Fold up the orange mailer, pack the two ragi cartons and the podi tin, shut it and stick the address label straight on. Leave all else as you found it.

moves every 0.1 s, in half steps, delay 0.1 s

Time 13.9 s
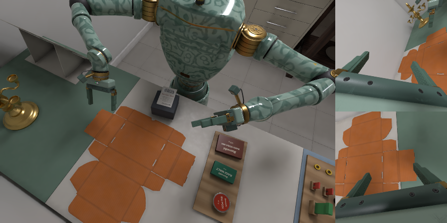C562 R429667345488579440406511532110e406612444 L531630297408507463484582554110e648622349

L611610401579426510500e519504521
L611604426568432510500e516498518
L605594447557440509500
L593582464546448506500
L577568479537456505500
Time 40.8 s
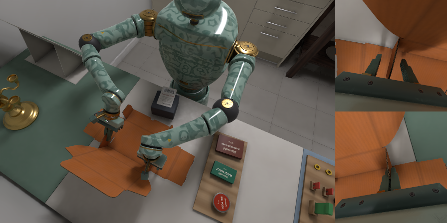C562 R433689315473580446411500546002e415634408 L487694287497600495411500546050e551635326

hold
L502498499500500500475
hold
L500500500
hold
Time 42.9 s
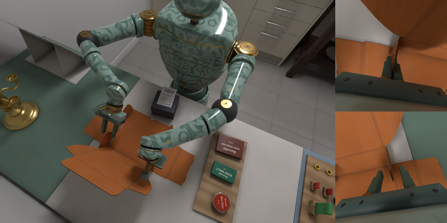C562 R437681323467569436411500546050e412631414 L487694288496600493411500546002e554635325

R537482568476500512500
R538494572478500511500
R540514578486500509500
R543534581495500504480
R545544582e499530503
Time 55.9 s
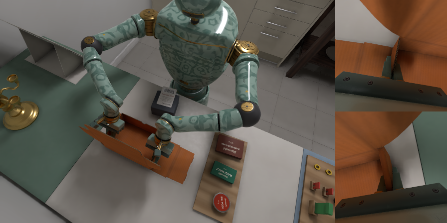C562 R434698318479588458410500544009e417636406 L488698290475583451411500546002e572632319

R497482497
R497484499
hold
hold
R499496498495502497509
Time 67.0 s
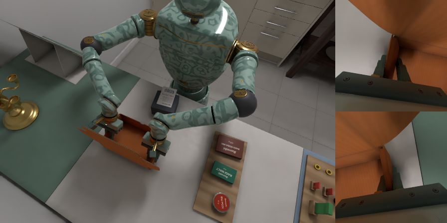C562 R433698318481589458410500543010e417636406 L486695293479588458409498542025e565620322

L515518481495498497490
L512518486496498495490
L510518486498498492490
L508514487498498492491
L508510487498498494492
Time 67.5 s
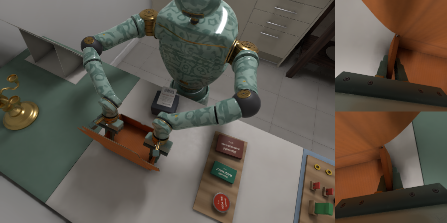C562 R433698317480589458410500543009e417636406 L487695292478587457409498542014e566620322

R497514499 L506510487498498494493
L505510490498498494497
L501518491
L502528493
L502538493
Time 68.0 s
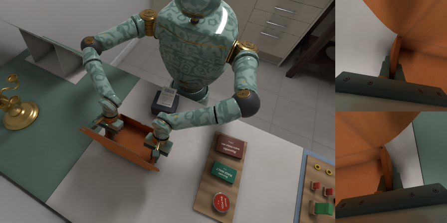C562 R433698317480589458410500543009e417636406 L488695292479587456409500543010e566620322

L502544493
L503532495
L503536495
hold
L502534493
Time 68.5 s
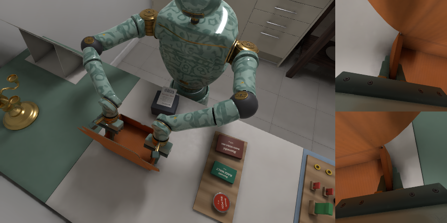C562 R433698317480589458410500543009e417636406 L488698291480588457409500542010e565622322

hold
hold
R497518499496498501505 L498532494496498501504
R496522499
R496528499 L496532495
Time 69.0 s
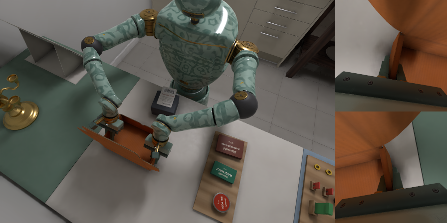C562 R433698317480589458410500543015e417637406 L488698292480588457409500542014e565622322

R496534499 L498534492
R496538499 L498536492
R496542499 L498540492
hold
hold
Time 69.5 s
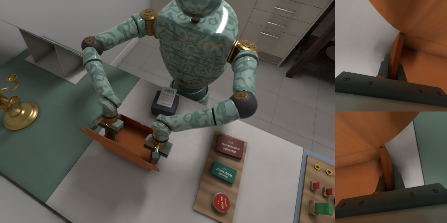C562 R434698318481589459410501543014e417637406 L488698292480589458409499542014e565623322

hold
hold
R493512498493498504512 L498514492492498501512
R493482498e491482511 L498486492e501480504
R495442504 L499446498e509456508
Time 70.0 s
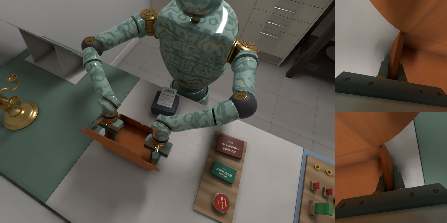C562 R434698318482590460409501542027e416636406 L488698292481589459409500542026e565621322

R502408514 L506410511
R507394527 L519394519
R496404533 L531406513502498499522
R466432538 L551438488
R437460545 L572468462506500498519
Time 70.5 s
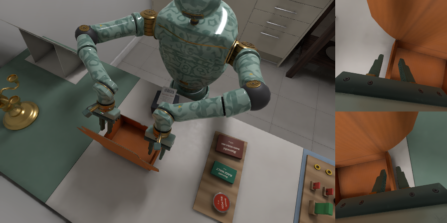C562 R431674324481588456409501542026e412624415 L494675293481588456409500541048e574607324

R417478550 L583488446506498498500
R414488546 L584498440504498499520
R427494536 L583502438503498497500
R450498527 L583502438503498497513e560514496
R475500514 L583502438504498499500e554514499
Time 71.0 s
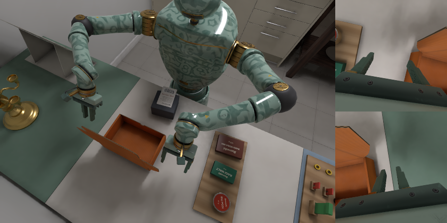C562 R413670334481588456409501542026e406625429 L514674279483590459408500540099e593611322

L581502438504498499500
L583504438504498499500
L583504438504498499500
L584504440503498497500
L584506440503498497500
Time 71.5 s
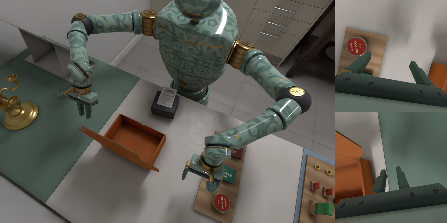C562 R411670335481588457409501542026e405626430 L536674262484591462408500538100e606616323

L585514443504498499500
L583520450504498499500e523520501
L568522463e520516502
L545518477e516512503
L524510488
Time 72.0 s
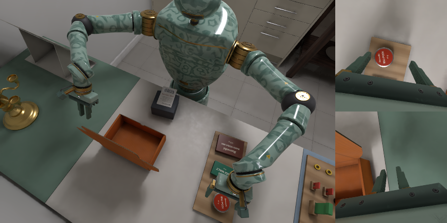C562 R411670335481588457409501542026e406625430 L556679250486593465407500537100e612621323

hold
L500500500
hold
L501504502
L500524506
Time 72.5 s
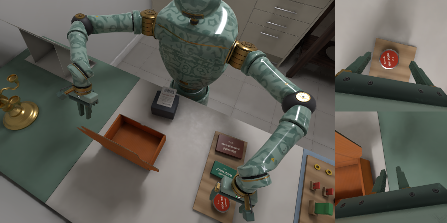C562 R411671335481588457409501542026e406625430 L558680249486593465407500537100e612622323

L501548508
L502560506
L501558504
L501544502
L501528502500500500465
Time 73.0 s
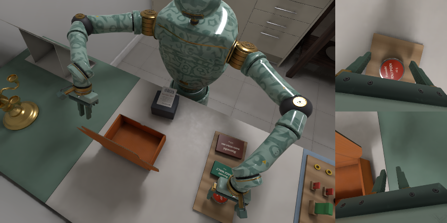C562 R411671335481588457409501542026e406625430 L558693250486593465407500537100e613627322

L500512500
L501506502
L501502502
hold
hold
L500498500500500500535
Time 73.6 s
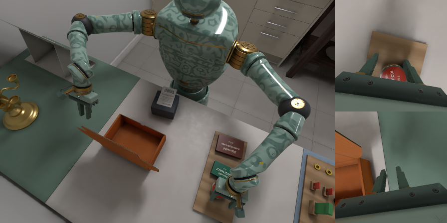C562 R411671335481588457409501542026e406625430 L558695250486593465407500537066e613628322

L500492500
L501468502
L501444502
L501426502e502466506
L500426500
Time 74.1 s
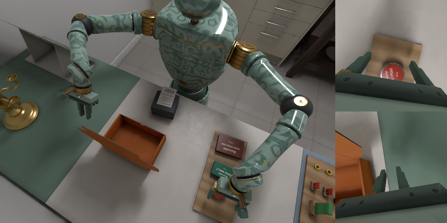C562 R411671335481588457409501542026e406625430 L558683250486593465407500537100e613624323

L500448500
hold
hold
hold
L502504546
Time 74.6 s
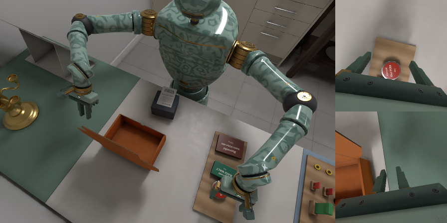C562 R411671335481588457409501542026e406625430 L558679250486593465407500537100e613621324

L501512582
L502528566
L500546527
L499560504
L500558500
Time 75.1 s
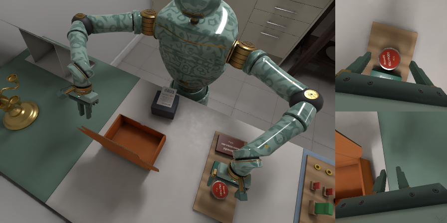C562 R411671335481588457409501542026e406625430 L558688261486593465407500537100e620624326

L503542501
L501526502500500500465e495502497
L501514502
hold
L501500502
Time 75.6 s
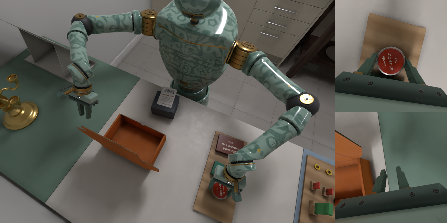C562 R411671335481588457409501542026e406626430 L558695261486593465407500537069e619626325

hold
hold
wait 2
L491456505
L479414513
L459398524
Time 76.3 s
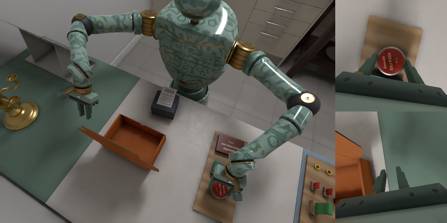C562 R411671335481588457409501542026e406626430 L556687262486593465407500537069e619623326

L442416535500502500500
L426446545
L414474553500502500500e446468488
L406492555500502500500e434468490
L405496558
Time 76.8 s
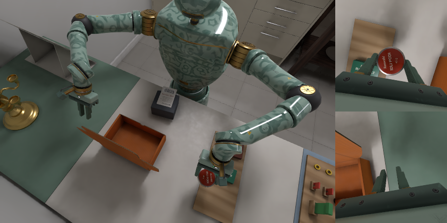C562 R411671335481588457409501542026e406625430 L533675275486593465408500538069e608613324

L407500557500502500500
L407496557500504500500
L405498558
L405498558
L404498556500502500500
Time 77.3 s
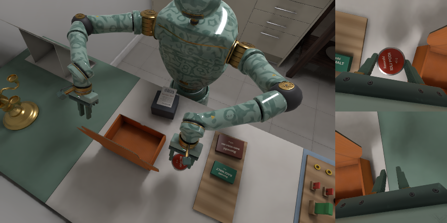C562 R411671335481588457409501542026e406626430 L510675288486593465408501540069e588608323

L404496556
L405498558501502502500
L407498557501502502500e411492522
L407498557500504500500
L404496556
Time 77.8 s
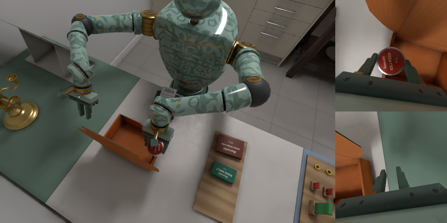C562 R411671335481588457409501542026e405626430 L485674303485593466409501541069e563606327

L403498552
L400500549499502503500
L398502541
L400504534
L417502524
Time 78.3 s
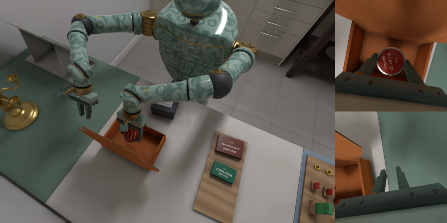C562 R411671335481588457409501542026e405626430 L459675315485593466409501542069e538613339

L442500516499502503500
L471498507
hold
L501498497
hold
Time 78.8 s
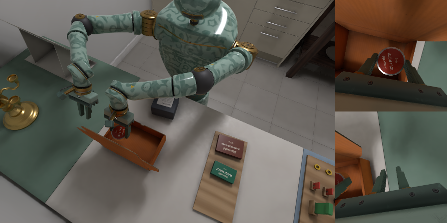C562 R411671335481588457409501542026e405626430 L451676317484593466410500543069e531617344

hold
L502498499
hold
L504498499
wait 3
L500524500
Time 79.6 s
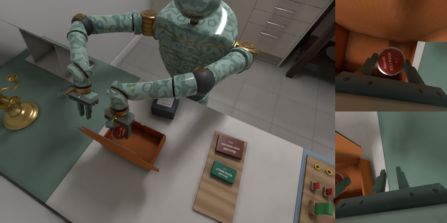C562 R411671335481588457409501542026e405626430 L451676316484593466410500543069e532617344

L502552499500502500500e494522496
L502572499e494530496
L501574502
L501566504
L501552502
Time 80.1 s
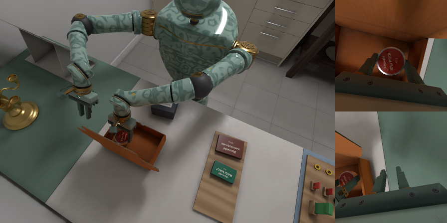C562 R411671335481588457409501542026e406625430 L451691316484593466410500544069e530625343

L501532502
L501520502
L501508502
L501508502500500500514
hold
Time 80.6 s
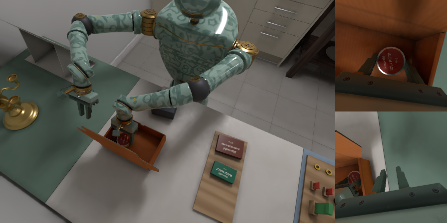C562 R411671335481588457409501542026e406625430 L451697316483592466410500544069e530628343

L501498502
L503452501
L508412506
L518396509502502499500
L530402507501506497500e534430489
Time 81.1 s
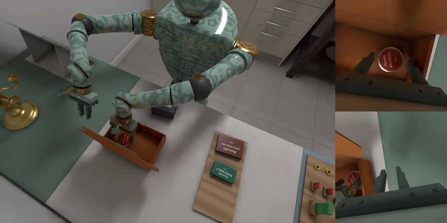C562 R411671335481588457409501542026e406625430 L452686317483593466410500544083e533620341

L558428505501518496503e562432470
L585454504503528495507e589444450
L601478501504534494500e606462443
L606492497504536494505
L606502497502536493500
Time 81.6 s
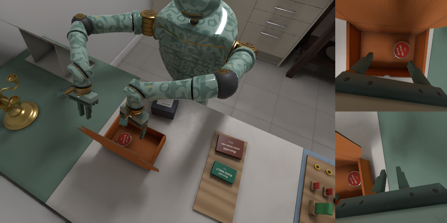C562 R411671335481588457409501542026e405626430 L470673318479593471422502562095e556607330

L606502498502536493505
L606502497504536492500
L606502497504536494505
L606502497504536494500
L606502497504536492505
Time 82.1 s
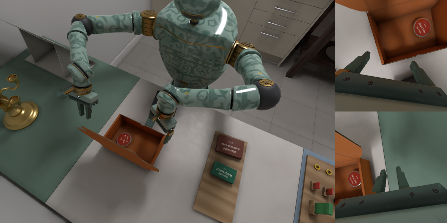C562 R411671335481588457409501542026e405626430 L497673317476595480446504584105e585610322

L606502497504536492500
L608504497502536493500
L608504497502536493500
L606502497502536493500
L604502498504536494500
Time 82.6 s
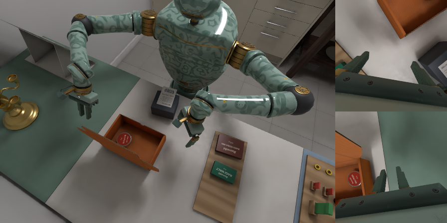C562 R411671335481588457409501542026e405626430 L528674316476597490479505598110e613617325

L604504498504534494500
L606504497504536492500
L604502498502536493500
L604504496502536493500
L604508492502536493500
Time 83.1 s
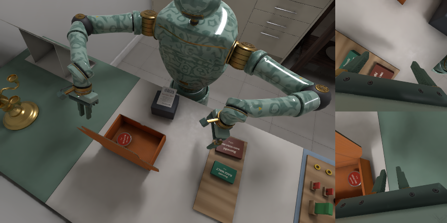C562 R411671335481588457409501542026e405626430 L552674315478598499507503600110e636626336

L601516482504536492500
L595522476503534495500
L574522476501522496500
L553518481
L525510488501502497500
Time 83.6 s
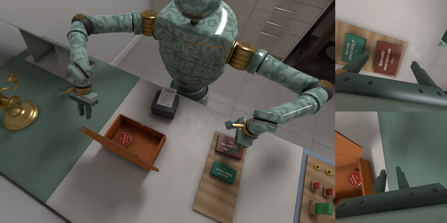C562 R411671335481588457409501542026e405626430 L575679310483598505533501594110e646632345

L510504497
hold
hold
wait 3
L499500503
hold
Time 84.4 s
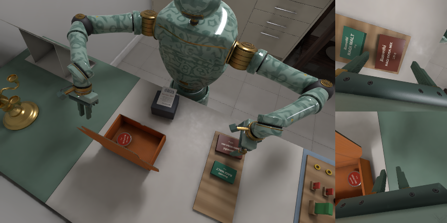C562 R411671335481588457409501542026e405626430 L577680309484598506533500594110e646633345

hold
hold
L499528496
L498556494
L499564496
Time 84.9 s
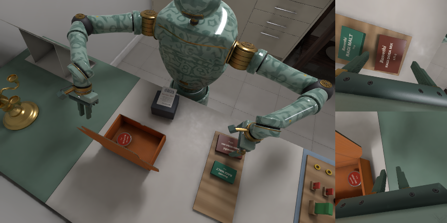C562 R411671335481588457409501542026e405626430 L577687309484599506533499594110e646634345

L500556500e499504498
L501542502
L500526500498500501471
L500514500
L500506500
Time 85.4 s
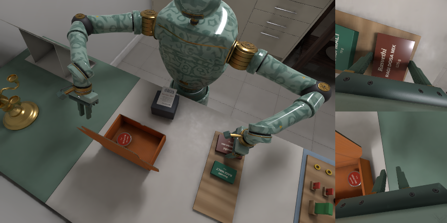C562 R411671335481588457409501542026e406626430 L577696308484599506533500594084e646635344

hold
hold
L492462501500498500500
L481422500500492500500
L468408500500480500500
L458420499500470500500
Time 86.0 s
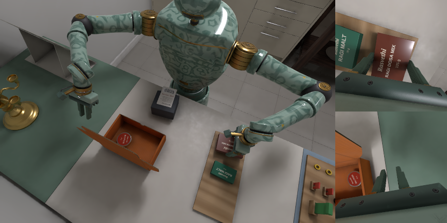C562 R411671335481588457409501542026e405626430 L574686308484599505529500596084e644632343

L442444496500466500500
L427466494500464500500e451460459
L417484495500464500500
L416492493498464501500
L414498494498464501500
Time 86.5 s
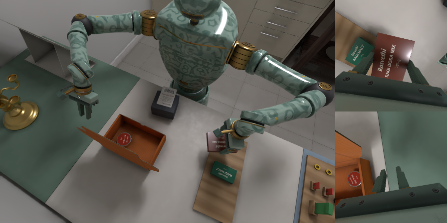C562 R411671335481588457409501542026e405626430 L556675307483599500498500600084e631623333

L414498494500464500500
L414498494500464500500
L414498494498464501500
L413498492498462501500
L415498491501464502500
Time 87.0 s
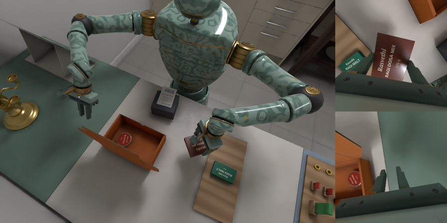C562 R411671335481588457409501542026e405626430 L533675305484599494465500594084e610616324

L413500492501464502500
L414500494498464501500
L414498494498464501500
L415498491498464501500
L414498494498464501500
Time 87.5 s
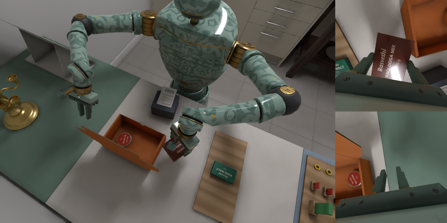C562 R411671335481588457409501542026e405626430 L510675303487599489437500577084e586611322

L415498496498464501500
L412500501498462501500e400490522
L414502507498464501500e400492528
L413500515499468503500
L414502519499474503500
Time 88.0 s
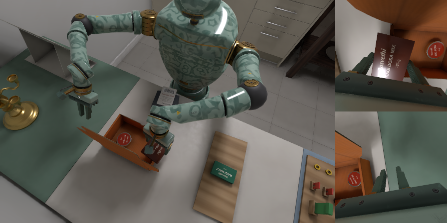C562 R411671335481588457409501542026e405626430 L488675303492599485415501553084e560610327

L428502517499484503500
L446502515
L471500509500500500500
hold
hold
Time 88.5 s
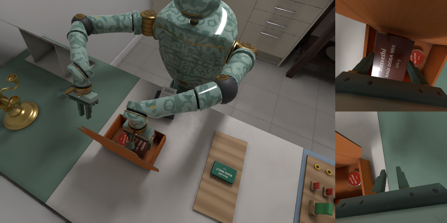C562 R411671335481588457409501542026e405626430 L473676306493599485410500544084e547613332

hold
hold
L502524499
L502552499
L503572501
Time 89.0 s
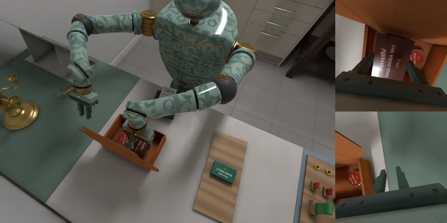C562 R411671335481588457409501542026e405626430 L474680306493599485410500544084e547616331

L501574502
L501564502
L501550502e494522500
L503532501
L503518501
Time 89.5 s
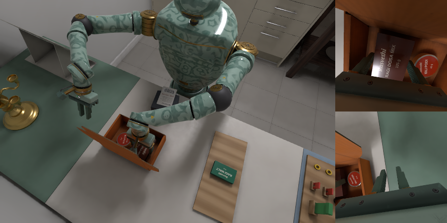C562 R411671335481588457409501542026e406625430 L474697306493599484410500544084e546623330

L501510502
L501510502500500500514
hold
L500496500
L503452503
